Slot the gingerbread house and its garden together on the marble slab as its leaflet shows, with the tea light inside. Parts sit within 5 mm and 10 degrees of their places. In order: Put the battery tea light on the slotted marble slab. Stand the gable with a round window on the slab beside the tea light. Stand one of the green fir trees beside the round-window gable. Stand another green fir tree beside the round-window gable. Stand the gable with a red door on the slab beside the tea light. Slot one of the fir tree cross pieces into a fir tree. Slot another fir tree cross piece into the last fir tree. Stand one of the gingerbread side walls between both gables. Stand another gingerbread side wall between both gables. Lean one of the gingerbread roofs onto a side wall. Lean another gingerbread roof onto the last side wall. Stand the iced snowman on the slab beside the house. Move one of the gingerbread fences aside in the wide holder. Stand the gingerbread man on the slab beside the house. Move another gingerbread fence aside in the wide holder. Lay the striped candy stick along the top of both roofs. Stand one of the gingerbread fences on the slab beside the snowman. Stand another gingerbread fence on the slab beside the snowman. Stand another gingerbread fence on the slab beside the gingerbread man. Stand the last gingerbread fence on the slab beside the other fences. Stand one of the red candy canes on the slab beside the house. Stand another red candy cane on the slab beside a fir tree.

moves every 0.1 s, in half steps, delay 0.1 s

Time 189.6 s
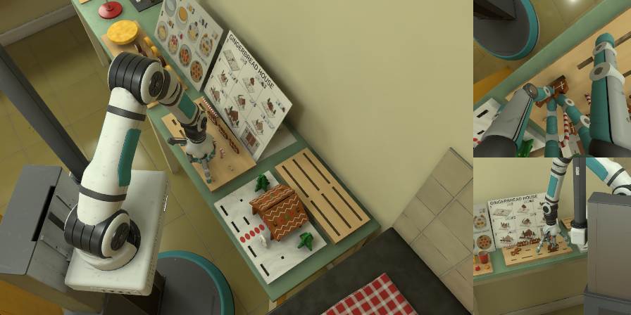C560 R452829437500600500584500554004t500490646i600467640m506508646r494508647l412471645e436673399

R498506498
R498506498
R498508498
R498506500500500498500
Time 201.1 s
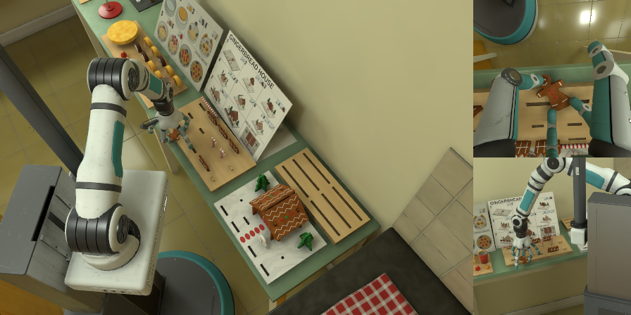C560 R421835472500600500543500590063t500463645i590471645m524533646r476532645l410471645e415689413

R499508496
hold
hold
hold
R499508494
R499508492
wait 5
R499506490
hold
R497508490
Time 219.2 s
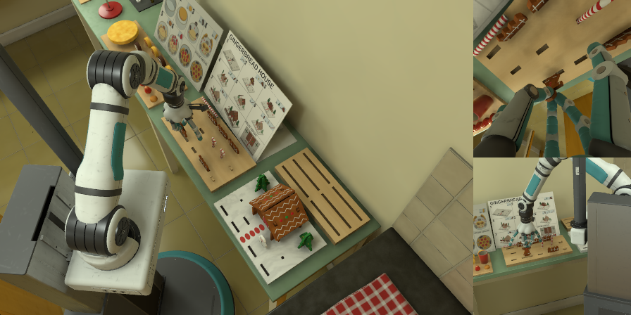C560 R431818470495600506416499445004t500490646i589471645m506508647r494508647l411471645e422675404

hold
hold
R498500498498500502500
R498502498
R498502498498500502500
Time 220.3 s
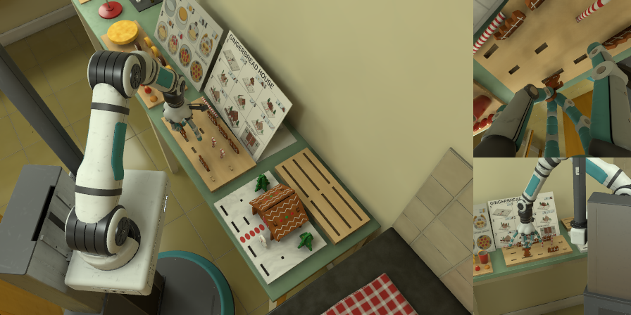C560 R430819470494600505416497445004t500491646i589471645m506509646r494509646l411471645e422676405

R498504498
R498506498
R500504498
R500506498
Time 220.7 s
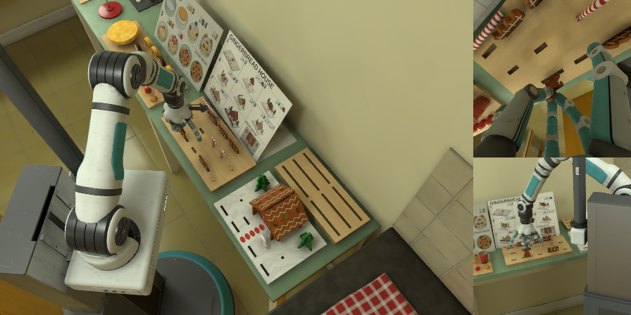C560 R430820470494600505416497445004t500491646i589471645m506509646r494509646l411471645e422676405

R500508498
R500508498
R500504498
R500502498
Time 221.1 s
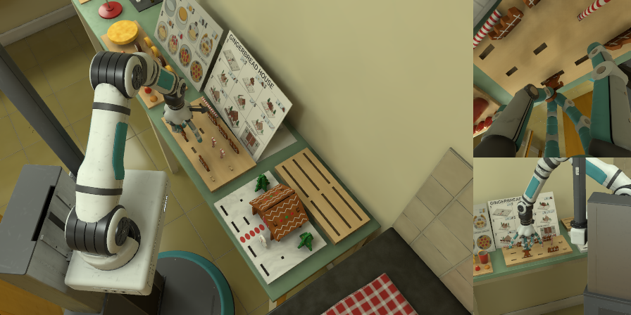C560 R430822470494600505416497445004t500491646i589471645m506509646r494509646l411471645e422678406

hold
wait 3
Rt500506497m497496498r503496498
Rt500499500m500499500r500499500
Rm500501500r500501500
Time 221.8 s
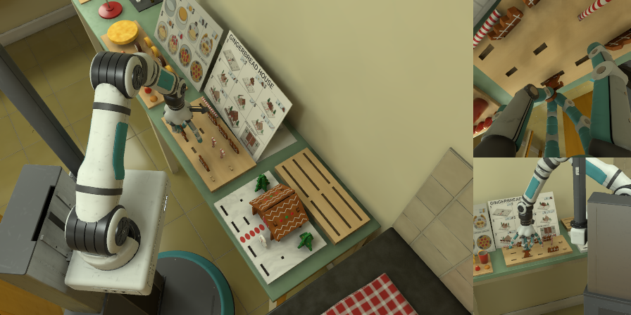C560 R430822470494600505416497445005t500491646i589471645m506509647r494509647l411471645e422678406

Rm500500499r500500499
Rt500500499m500501499r500501499
Rt500499499m501501499r499501499
Rt500498500m501502500r499502500
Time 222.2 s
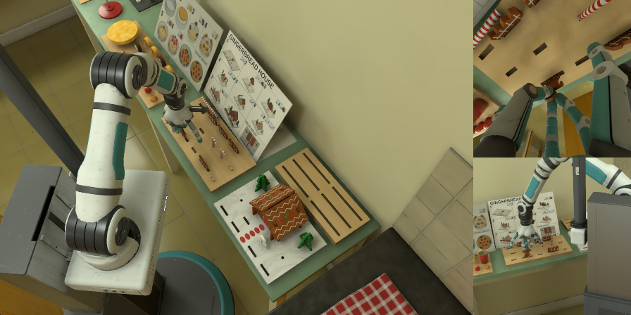C560 R430822470494600505416497445008t500489646i589471645m507510647r493510647l411471645e422678406

Rt500498500
Ri507498497m501501500l493498497
Rt500499500i515495491l485495491
Rt500499500i518494488l484495490
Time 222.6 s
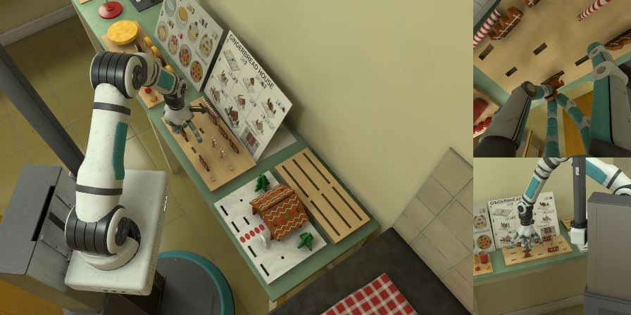C560 R430822470494600505416497445012t500486646i590471645m508512646r492512647l409471644e422678406

Ri515495489l486495490
Rt500499501i510497492l491497493
R498494498i506498495l493498494
R498488498
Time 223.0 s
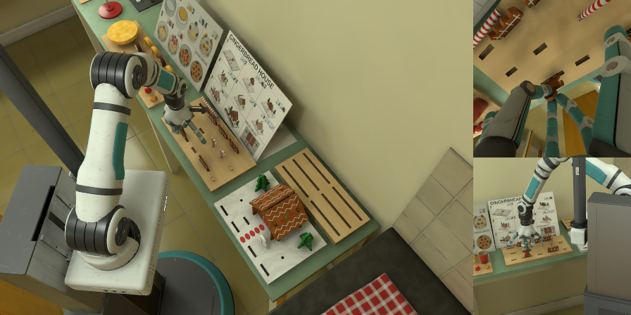C560 R430822470494600505416497445013t500485646i609465632m508512646r492512647l392465633e422678406

R500476498500502500500i502499498
R500462498502506500500l499499499
R500464498502514502500
R500478498504526502500
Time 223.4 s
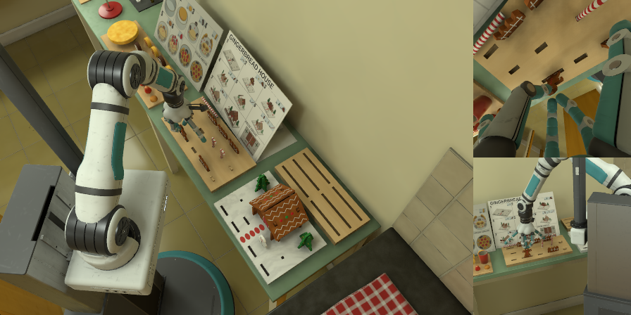C560 R430818470494600505415497447013t500485647i612464630m508512646r492512647l388464629e422675404

R500490498506538503500
R500494500508550503500
R498496498508556501500
R498498498508558501500
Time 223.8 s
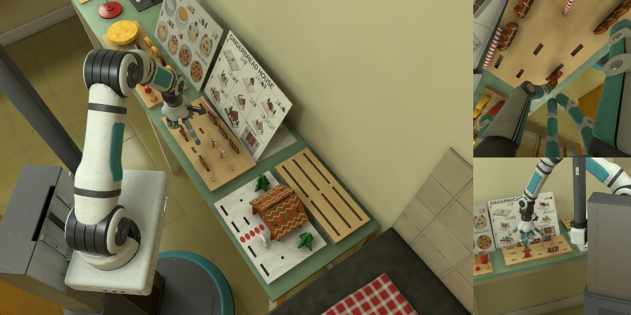C560 R430815470494599511404497471013t500485647i612464629m508512646r492512647l387463629e422671402

R498498498508558501500
R498498498508556499500
R498498498508554497500
R498498500508552497500
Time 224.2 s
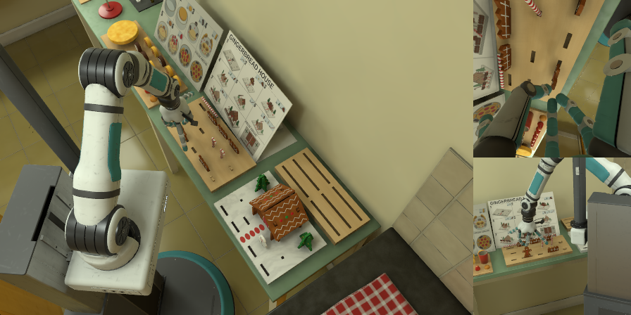C560 R430815470500598518401498513013t500485647i612464629m508512646r492512647l387463629e420669401

R498498500506550497500
R498498500506548497500
R498498498506546497500
R498498498504546497500
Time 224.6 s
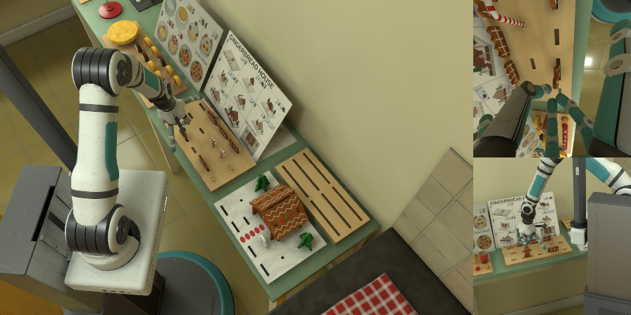C560 R430815471510597522412498548013t500485647i612464629m508512646r492512647l387463629e416669401

R498498500505548495500
R500498500505552495500
R498498500505556493500
R498498500505558493500
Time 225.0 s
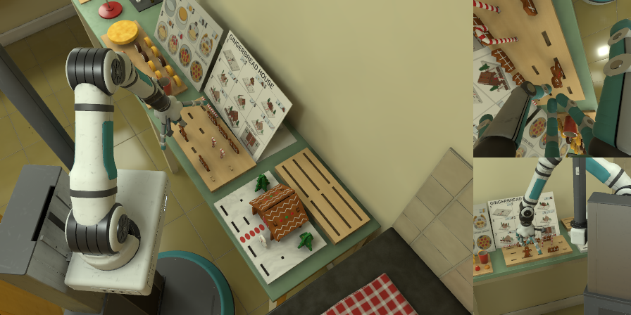C560 R430814471520596520434499575013t500485647i612464629m508512646r492512647l387463629e413669402

R498498502505558493500
R500498500503558492500
R498498500501560492500
R498498502501560490500
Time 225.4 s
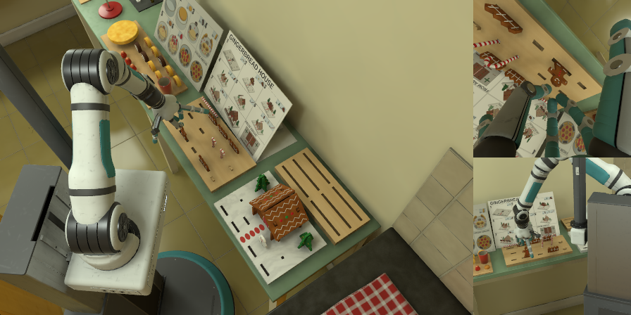C560 R430814471532594511471499596013t500485647i612464629m509512646r492512647l387463629e409672404

R498498502499558490500
R500498502499558492500
R502498502499558492500
R502500500497558492500
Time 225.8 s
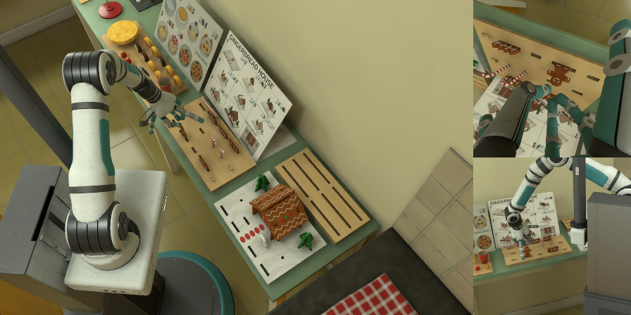C560 R429814472540592495515499599013t500485647i612464629m509512646r492512647l387463629e406679408

R500498502497558492500
R502498502495558493500
R502498502495558493500
R502500500495556495500
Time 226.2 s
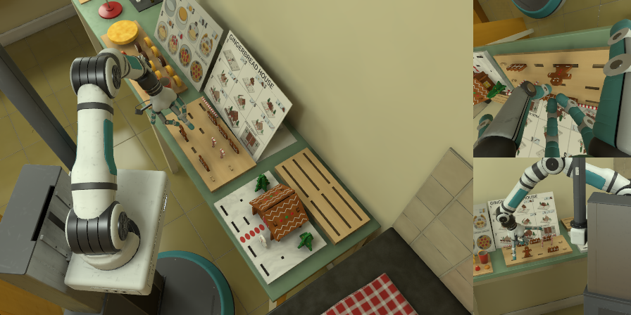C560 R429814472539589475555499583013t500485647i612464629m509512646r492512647l387463629e406688413

R502502500495548495500
R504506500494538497500
R502508498496526498500t500499500r499501500
R502510498
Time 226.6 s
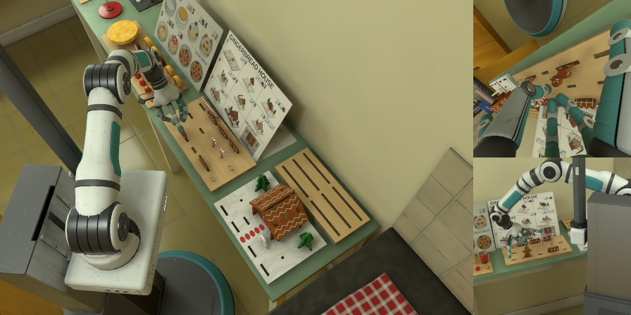C560 R429815472529586457583500556014t500485647i612464629m509512646r492512647l387463629e410700417

R500510498500504500500
hold
R500502496
hold
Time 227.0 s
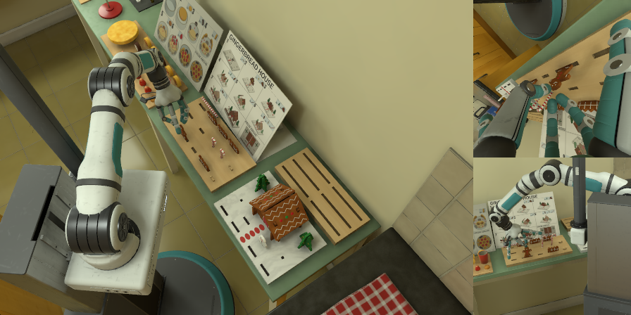C560 R429817472528585456585500553015t500484647i612464629m509512646r491513647l387463629e410701418

hold
hold
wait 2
R500504498
R500510498
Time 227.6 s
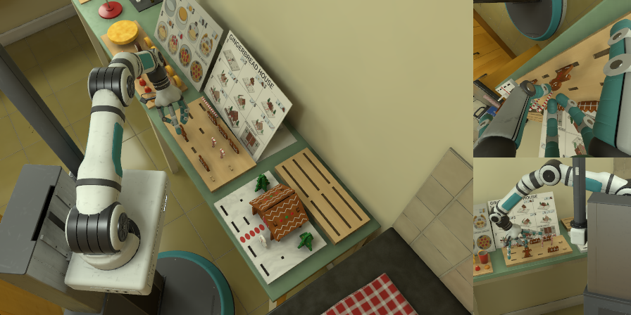C560 R429817472528586456585500553015t500484647i612464629m509512646r491513647l387463629e410701418

R502518496
R502520498t500501500
R500516498r501499500
R500510498502498500500
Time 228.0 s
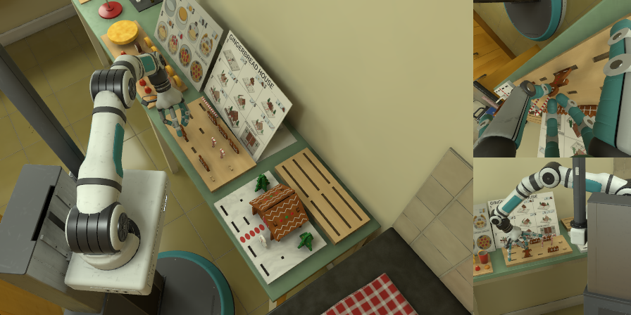C560 R430821472528585456585500553015t500485647i612464629m509512646r491513647l387463629e410704418

hold
hold
hold
Rt500504500m499498501r502497500
Rt500506500m498497501r503496500
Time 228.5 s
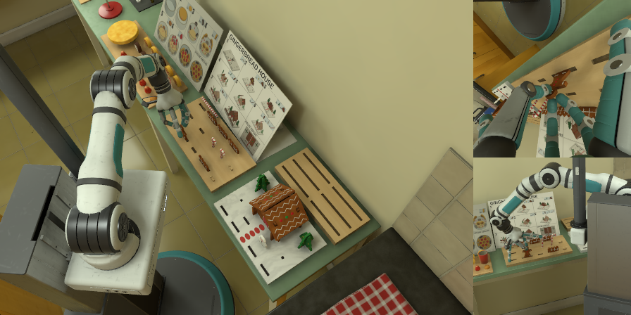C560 R430822472528586457584500554013t500485647i612464629m509512646r492512647l387463629e410705418

Rt500506500m497496500r503495500
Rt500506499m496495499r503495499
Rt500502499m498497499r501498499
Rt500506496i499500501m496495496r504495496l501501501
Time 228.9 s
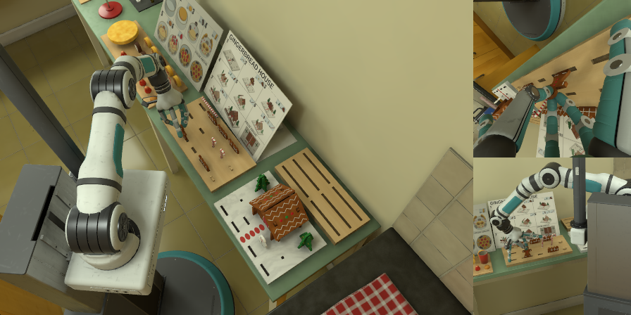C560 R430822472528586457584500554007t500490648i612464629m507510648r493509648l387463629e410705418

Rt500511493i496501503m494492494r506492494l506502505
Rt500514491i494502505m493490492r508490492
R500494496i494502505m493491494l506502505
R500486496i494502505l506502505
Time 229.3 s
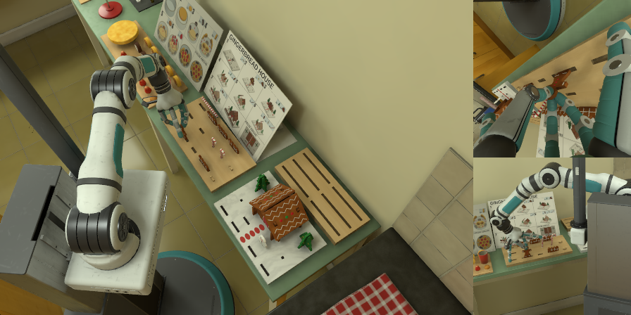C560 R430822472528586457584500554005t500490647i609464632m506509647r494508647l392465633e410705418

R500472496t500512493i494502505l506502505
R503456492i494502504l506502504
R513440479i494502504l506502504
R525428463i494502504l506502504
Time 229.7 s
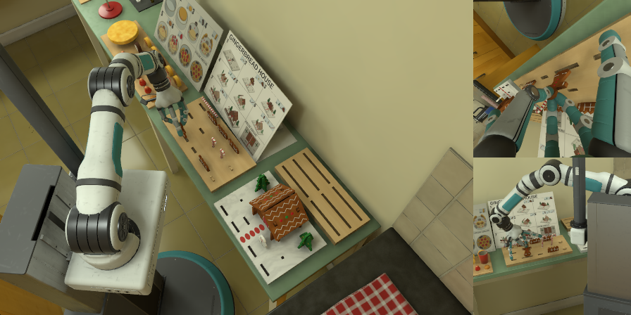C560 R430817472528586457584500554005t500491647i602467638m506509647r494509647l398467638e410700417

R537430442i493502504l507502504
R550444424i493502504l506502504
R560466409i493502504l505502503
R562490405
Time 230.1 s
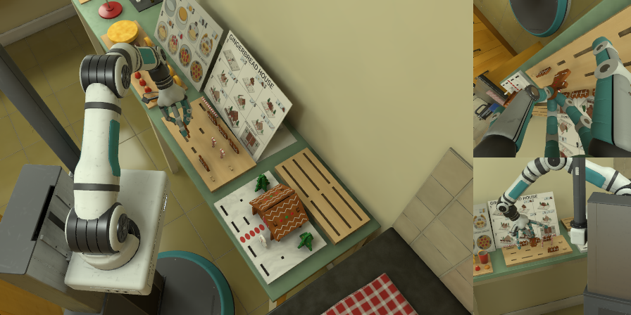C560 R437803460528586457584500554004t500491647i594469642m506509647r494509647l406469643e414682410

R560506405500502498500
R560514405
R560516405
R562516405
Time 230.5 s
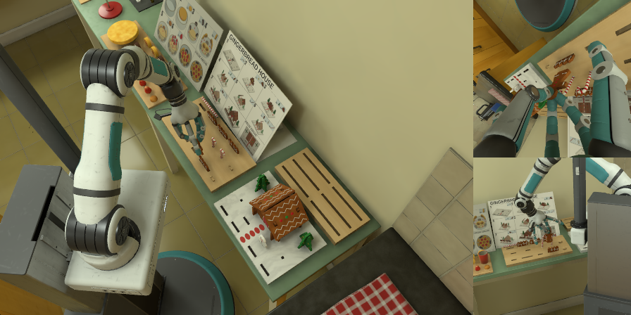C560 R450804440528586458584499554004t500491647i590471645m506509647r494509647l409470645e421671402

R562516405
R560516403
R560516405500500498500
R560516405
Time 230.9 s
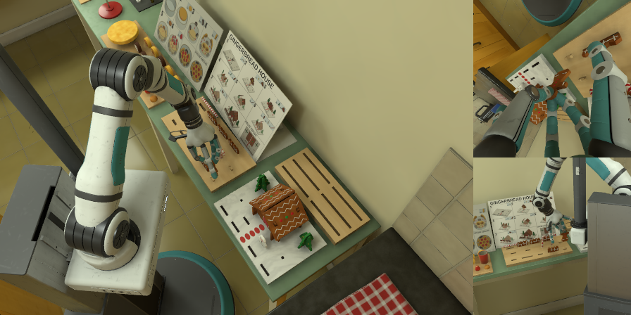C560 R465808418528586457585499553004t500491647i590471645m506509647r494509647l409471645e431666395

R560516405
R558516404
R558516406
R558516408500500498500
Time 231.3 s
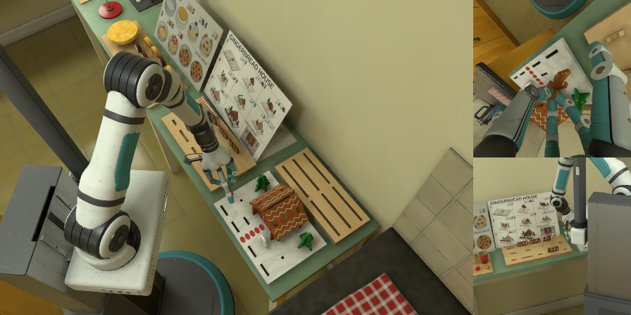C560 R477811400528586458585498553004t500491647i590471645m506509647r494509647l409471645e439664390

R550516420
R538516438
R523516461
R511514479
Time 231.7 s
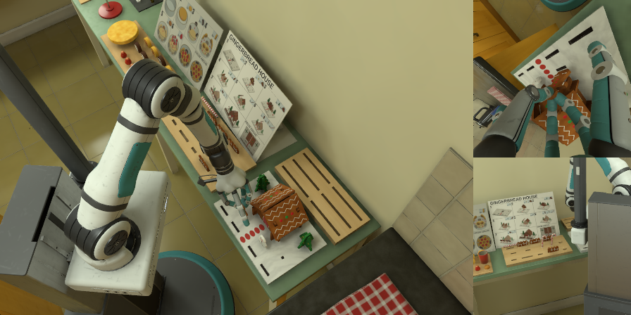C560 R488815384528586458585498553004t500491647i590471645m506509647r494509647l409471645e449665384

R501510490
R499504496
R498502498
hold
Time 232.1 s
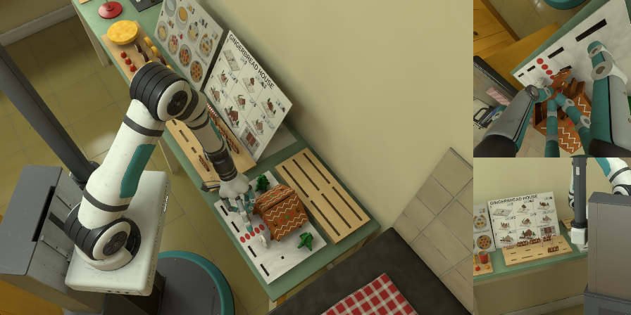C560 R489818381529586458585498553004t500491647i590471645m506509647r494509647l409471645e452667384

hold
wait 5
R496498498
hold
hold
